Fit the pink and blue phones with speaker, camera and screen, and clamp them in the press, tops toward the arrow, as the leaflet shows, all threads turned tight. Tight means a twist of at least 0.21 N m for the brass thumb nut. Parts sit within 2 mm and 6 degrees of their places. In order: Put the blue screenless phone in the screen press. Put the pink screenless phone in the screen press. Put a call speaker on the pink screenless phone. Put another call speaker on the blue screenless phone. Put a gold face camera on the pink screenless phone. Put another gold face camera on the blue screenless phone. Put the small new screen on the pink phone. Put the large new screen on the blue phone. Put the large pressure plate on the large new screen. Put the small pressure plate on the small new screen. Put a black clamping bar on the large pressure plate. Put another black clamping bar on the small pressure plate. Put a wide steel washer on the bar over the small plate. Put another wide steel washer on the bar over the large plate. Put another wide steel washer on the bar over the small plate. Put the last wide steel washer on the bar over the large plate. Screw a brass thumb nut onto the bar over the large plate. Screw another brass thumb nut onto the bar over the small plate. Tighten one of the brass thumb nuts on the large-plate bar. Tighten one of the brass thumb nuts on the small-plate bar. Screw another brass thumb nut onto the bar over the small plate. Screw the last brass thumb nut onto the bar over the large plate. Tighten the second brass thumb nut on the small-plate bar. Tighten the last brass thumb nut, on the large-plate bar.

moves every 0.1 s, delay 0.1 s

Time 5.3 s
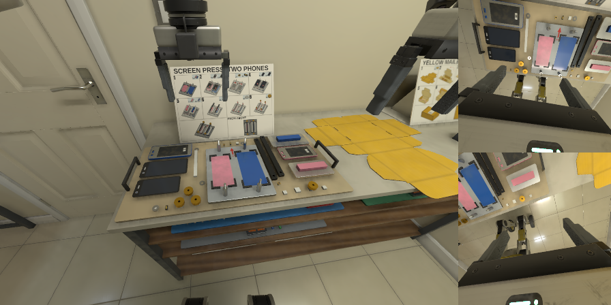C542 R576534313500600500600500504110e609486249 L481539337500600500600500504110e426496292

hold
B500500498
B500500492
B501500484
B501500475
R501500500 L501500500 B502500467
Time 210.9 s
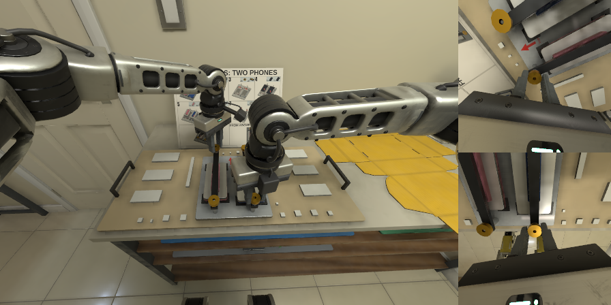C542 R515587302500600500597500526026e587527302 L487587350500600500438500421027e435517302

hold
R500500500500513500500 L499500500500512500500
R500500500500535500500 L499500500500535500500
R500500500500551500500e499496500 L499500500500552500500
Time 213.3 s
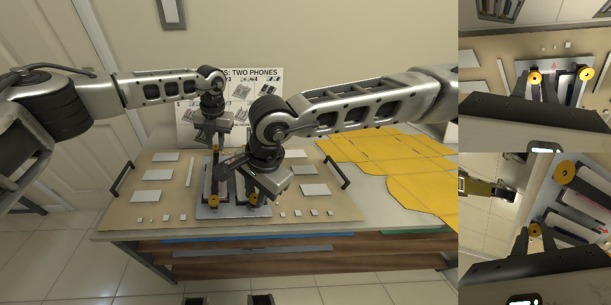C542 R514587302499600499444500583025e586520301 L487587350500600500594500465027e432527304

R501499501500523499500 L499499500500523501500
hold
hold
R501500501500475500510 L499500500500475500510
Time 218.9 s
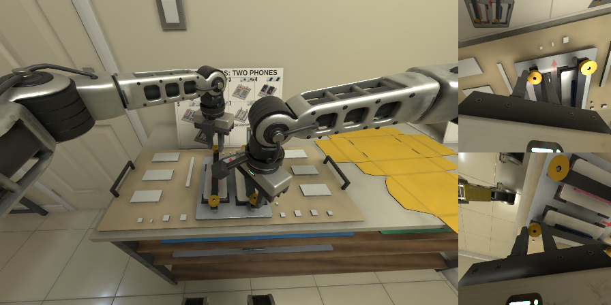C542 R515587302500600500453500588025e586520301 L487587350500600500588500453027e432528304

R500499501500514500500 L500499500500514500500
hold
hold
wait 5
R500500501500477500510e500498500 L500499500500477500510
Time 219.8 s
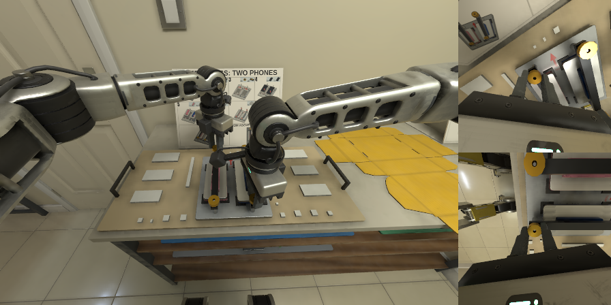C542 R515588302500600500473500596025e586519301 L487587350500600500576500435027e432528304

R500500501500453500500 L500499500500453500508
R500500500500443500500 L500500500500444500500
R500500499500443500500 L500501500499444500500
R500500499500444500500 L500501500499444500500e501496499
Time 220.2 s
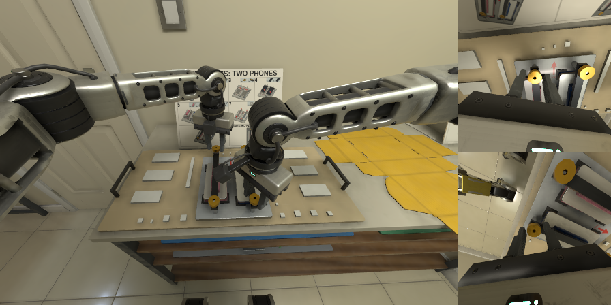C542 R515588302500600500428500569035e586520301 L487587350500600501599500483035e432528304

R500501500500444500500 L500500500500443500500
R500500501500443500500e501501500 L500500500500443500500
R500499500501443500500 L500500500500443500500
R500500500501443500500 L500500500500444500500
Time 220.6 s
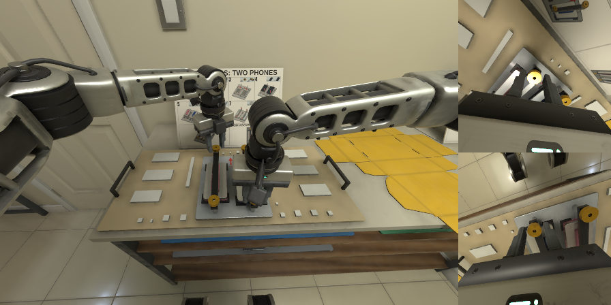C542 R515588302500600500400500493035e586522301 L487587350500600500579500562035e433526304

R500500500500444500500 L500500500500444500500
R500500500500444500500 L500500500500443499500
R500500500500443500500 L500500500500443499500
R500500500500443500500e500501500 L500499500500444500500e501493499
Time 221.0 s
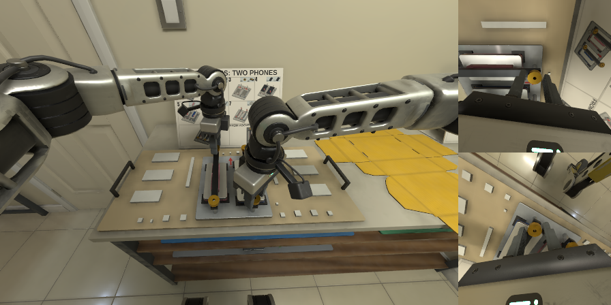C542 R515587302500600500438500422035e586524301 L487587350500600500507500600035e433525304

R500500500500444500500 L500500500500444500500
R500500500500444500500 L500500500500443500500
R500500500500443500500 L500500500499443500500
R500500500500443500500 L500499500500444500500
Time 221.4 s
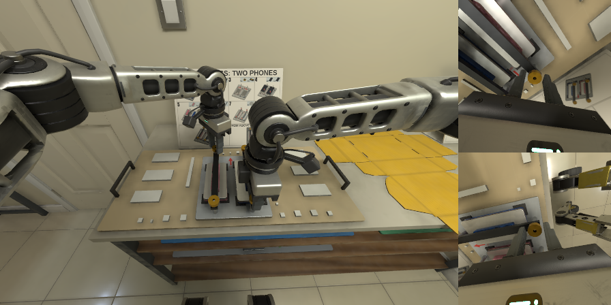C542 R515588302500600500516500401035e586525301 L487587350500600500431500573035e433523303

R500500500500444500500e500500500 L500500500500444500500
R500500500500444499500 L500500500500444500500
R500500500500443500500 L500500500500444500500e503492499
R500500500500443500500 L500500500500443500500
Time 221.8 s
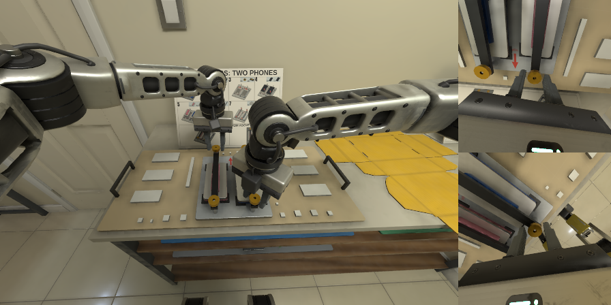C542 R515587302500600500584500446035e586526301 L487587350500600500400500498035e434521303

R500500500500444500500 L500500500500443499500
R500500500500444500500 L500500500500444499500
R500500500500443500500 L500500500499444500500
R500500500500443500500e500500500 L501500500499443500500
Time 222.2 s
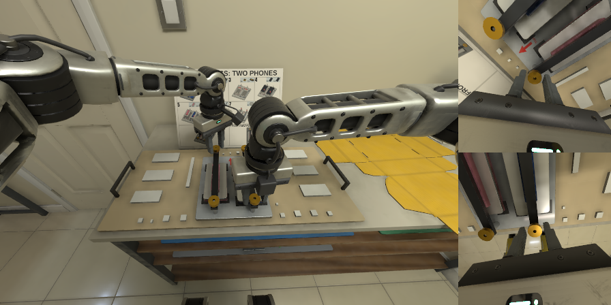C542 R515588302500600500597500526035e587528301 L487588350500600501434501425035e435518303

R500500500500443500500 L500500500500443500500
R500500500500444500500 L500500500500444500500e504490497
R500500500500452500486 L500499500500452500487
R501500500500491500500 L500499500500491500500
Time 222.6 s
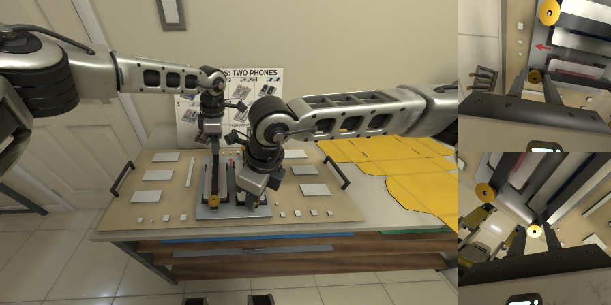C542 R515587302500600500546500589035e587528301 L487587350500600500511500401035e436515302

R500500500500534500500 L500500500500535500500
R500500500501557500500e498496500 L500500500500557500500
R500500501500561500500 L500500500500561500494
R500500501500561500500 L500500500500561500500
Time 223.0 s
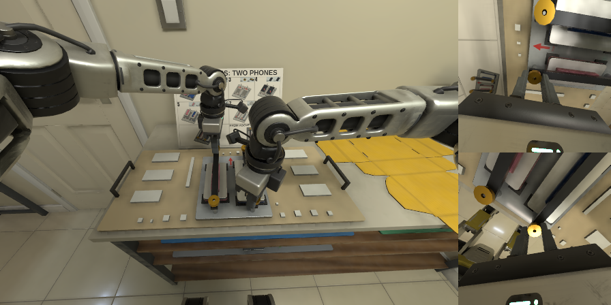C542 R515588302500600500568500573026e587528301 L487587350500600500483500401027e436516302

R500500501500561500500e498496500 L500500500500561500500
R500500501500561500500 L500500500500561500500
R500500501500561500500 L500500500500561500500
R500500501500561500500e498497500 L500499500500561500500
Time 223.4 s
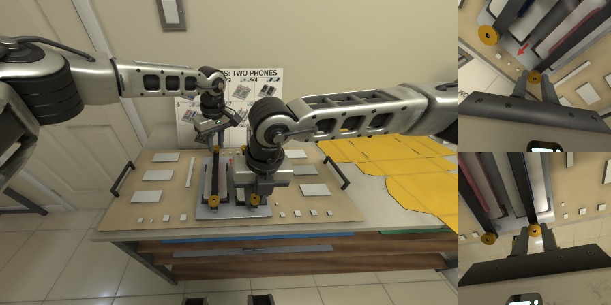C542 R515588302500600500600500493025e587527301 L487588350500600500413500451027e435520303

R500500501500561500500 L500499500501561500500
R500500501500561500500 L500499500501561500500
R500500501500561500500e498496500 L500499500500561500500
R500500501500562500500 L500499500500561500500
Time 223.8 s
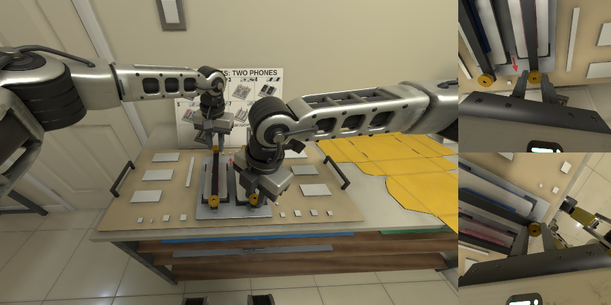C542 R515588302500600500557500418025e587526301 L487587350500600500407500538027e433522303

R500500501500562500500 L500499500501561500500
R500500501500561500500e500494499 L500499500501561500500
R500500501500561500500 L500499500500561500500e500501500
R500500501500561500500 L500499500500561500500
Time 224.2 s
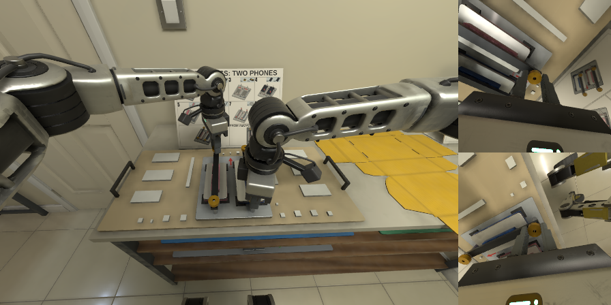C542 R515588302500600500471500404025e586524301 L487587350500600500472500596027e433524303

R500500500500561500500 L500499500500561500500
R500500500500561500500 L500499500501561500500
R500500500500561500500 L500499500501561500500
R500500500500561500500 L500499500500561500500
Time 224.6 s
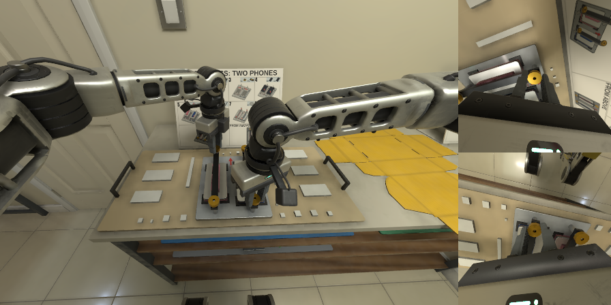C542 R515588302500600500407500463025e586523301 L487588350500600500557500582027e433526303

R500500501500561500500e499494499 L500499500500561500500
R500500501500561500500 L500499499500561500500
R500500500500561500500 L500499499501561500500
R500500500500561500500 L500499499500561500500
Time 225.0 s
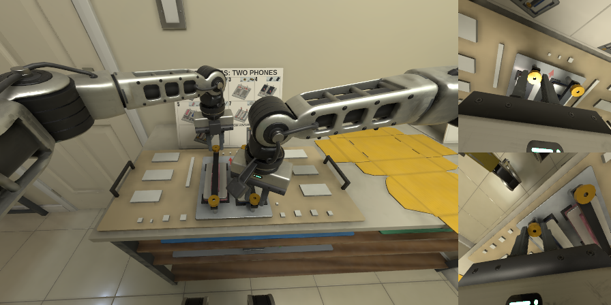C542 R515587302500600500413500550025e586521301 L487587350500600500600500506027e432527304

R500500500500557500500 L500499499500557500500e500499500
R500499501500536500500 L500499499500536501500
R500499501500514500500
L500499500500502500500
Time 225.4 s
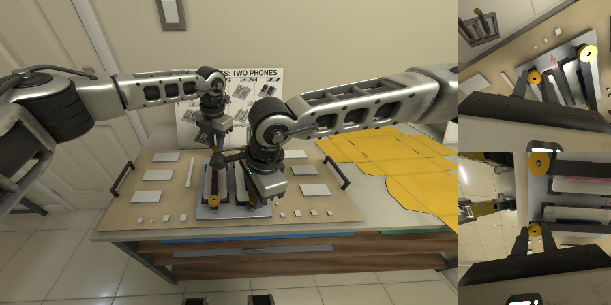C542 R515588302500600500470500596025e586520301 L487588350500600500577500437027e432528304

hold
L500499499500500500500
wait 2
R500500500500476500510 L500500500500477500510
R500500501500453500500 L500500500500454500508
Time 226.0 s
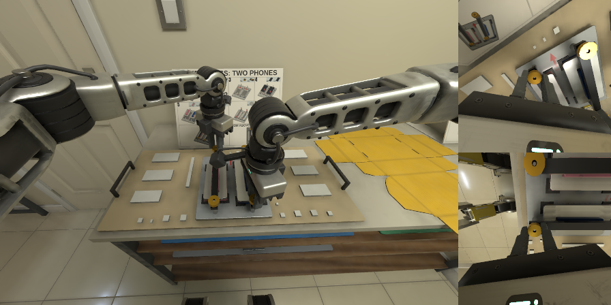C542 R515588302500600500473500596025e586520301 L487588350500600500576500435027e432528304

R500501500500443500500e500501500 L500500500500444500500
R500500500500443500500 L500500499499444500500
R500500499500443500500 L500500499499443500500
R500500500500444500500 L500500500500443500500
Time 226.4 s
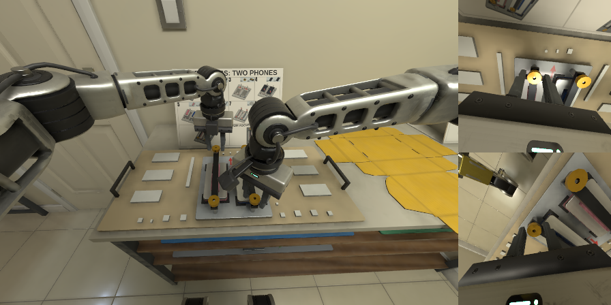C542 R515588302500600500415500552035e586520301 L487587350500600500600500503035e433527304

R500500500500444500500 L500501500500443500500
R500500500500443500500 L500500500500444500500e500495499
R500500500500443500500 L500500500500444500500
R500500500500444500500e501500500 L500500500500444500500
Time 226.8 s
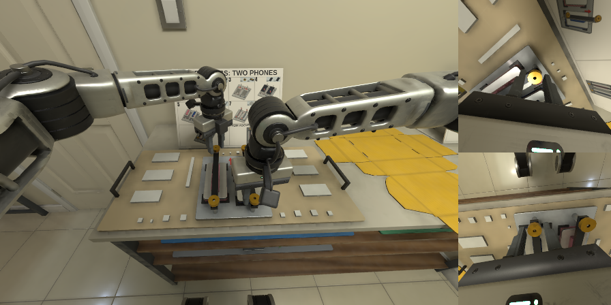C542 R515588302500600500404500472035e586523301 L487588350500600500565500576035e433526304

R500500500500444500500 L500500500500443499500
R500500500500443500500 L500499500500443500500
R500500500500443500500 L499500500500444500500
R500500500500444500500 L500500500500444500500
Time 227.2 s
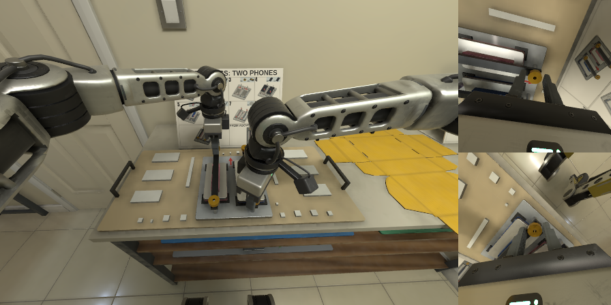C542 R515588302500600500456500410035e586524301 L487587350500600500487500599035e433525304

R500500500500444500500 L500500500500443500500e502493499
R500500500500443500500e501501500 L500500500500443500500
R500500500500443500500 L500500500500444500500
R500500500500443500500 L500500500500444500500
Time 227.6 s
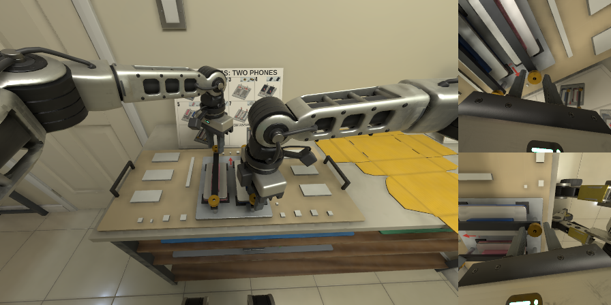C542 R515588302500600500547500411035e586526301 L487588350500600500412500548035e434522303

R500500500500444500500 L501500500500443499500
R500500500500444500500e500501500 L500500500500443500500
R500500500500443500500 L499500500499444500500
R500500500500443500500 L500499500500444500500
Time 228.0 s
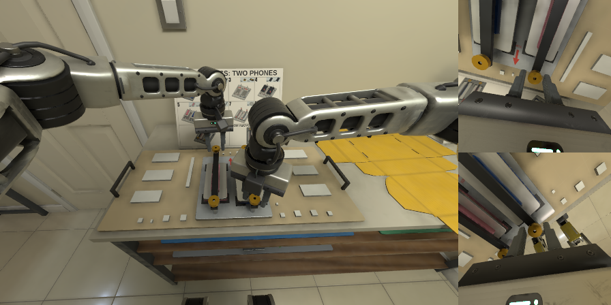C542 R515588302500600500594500465035e586527301 L487588350500600500403500478035e434520303

R500500500500444500500 L500500500500444500500
R500500500500444500500 L501500500500444500500
R500500500500443500500e499499500 L500500500500443500500e504491498
R500500500500443499500 L500499500500443500500
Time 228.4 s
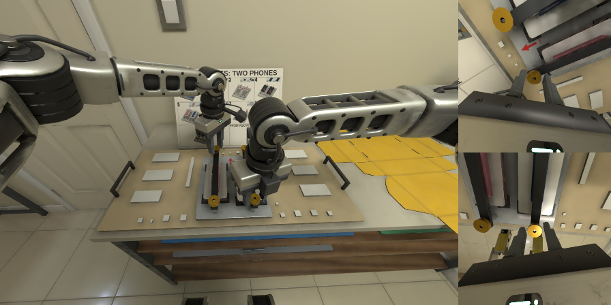C542 R515588302500600500589500545035e587528301 L487588350500600500450500413035e435518303

R500500500500444499500 L500500500500444499500
R500500500500452500486 L500500501500452499487
R500500500500491500500 L500500500499491500500
R500500500500534500500 L500500500500534500500
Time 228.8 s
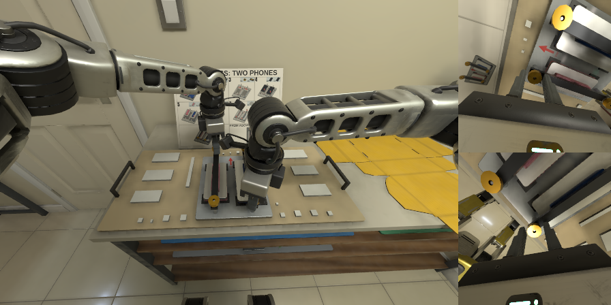C542 R515588302500600500530500595035e587529302 L487588350500600500527500404027e436515302

R500500500500557500500e499496500 L500500500500557500500
R500500500500561500500 L500500500500561500495
R500500500500561500500 L500500500500561500500
R500500500500561500500e501495499 L500500500500561500500
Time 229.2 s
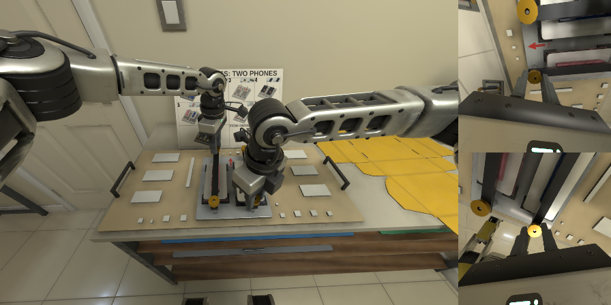C542 R515588302500600500582500557027e587528302 L487588350500600500462500408026e435518303

R500500500500561500500 L500500500501561500500
R500500500500561500500 L500500500501561500500
R500500500500561500500 L500500500500561500500e500502501
R500500500500561500500 L500500500500561500500
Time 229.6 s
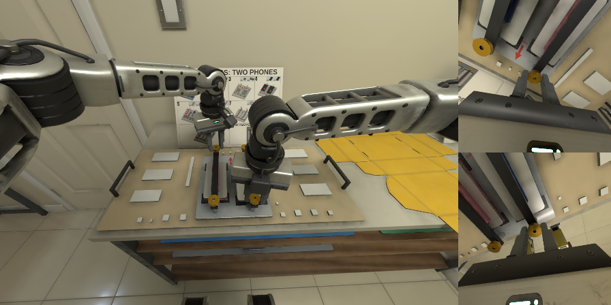C542 R515587302500600500592500460027e586526301 L487587350500600500401500483026e434521303

R500500500500561500500 L500500500501561500500
R500500500500561500500 L500500500501561500500
R500500500500561500500 L500500500500561500500
R500500500500561500500e499493499 L500500500500561500500
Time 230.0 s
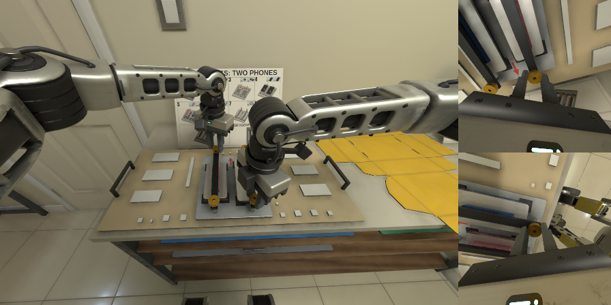C542 R515588302500600500537500407027e587526301 L487588350500600500418500558026e433522303

R500500501500561500500 L500500500500561500500
R500500501500561500500 L500500500501561500500
R500500501500561500500 L500500500501561500500
R500500501500561500500 L500500500500561500500
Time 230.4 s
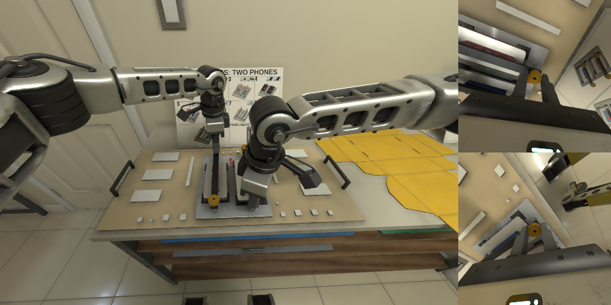C542 R515587302500600500451500413026e587523301 L487587350500600500494500600026e433525304

R500500501500561499500 L500500500500561500500e500499500
R500500500500561499500 L500500500500561500500
R500500500500561500500 L500500500500561500500
R500500500500561500500e499494499 L500500500501561500500
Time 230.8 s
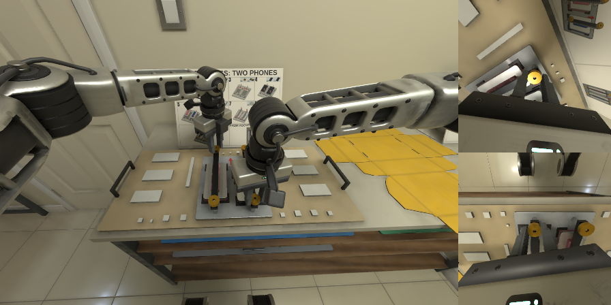C542 R515588302500600500400500495025e586523301 L487588350500600500581500558026e433526304

R500500500500561500500 L500500500501561500500
R500499500500561500500 L500500500500561500500
R500499500500561500500 L500499500500561500500
R500499500500557500500 L500499500500557500500
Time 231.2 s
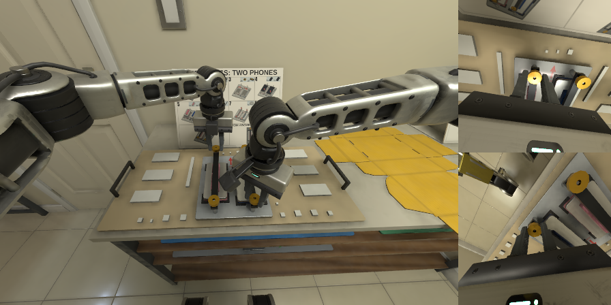C542 R515588302500600500426500567025e586521301 L487587350500600500599500484026e432527304

R500499500500536500500 L500499500500536500500
R500499500500514500500 L500499500500514500500
hold
hold
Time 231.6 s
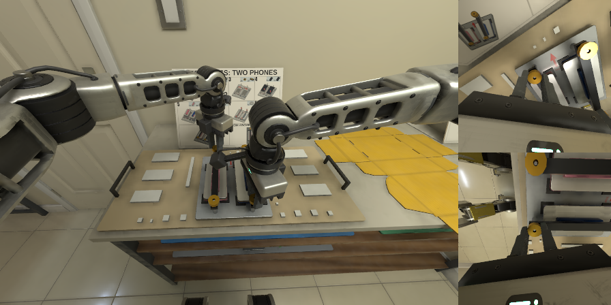C542 R515588302500600500472500596025e586520301 L487587350500600500576500435026e432528304

hold
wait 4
R500499500500477500510e499498500 L500500500500477500510
R500499500500454500500 L500500500500453500508
R500499500500444500500 L500501499500444500500
